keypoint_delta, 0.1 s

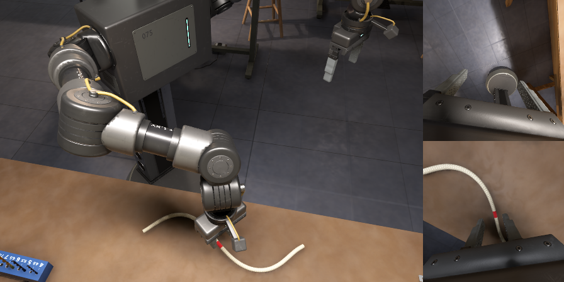R -2 749 341, 0 100 0, -79 0 -61, 40. L 336 555 737, 0 100 0, -74 0 -67, 110. Camera 1652, -3 76 65, 100 3 0

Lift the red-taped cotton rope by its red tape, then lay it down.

R500503500500501499500501499 L500500500500500501500500501
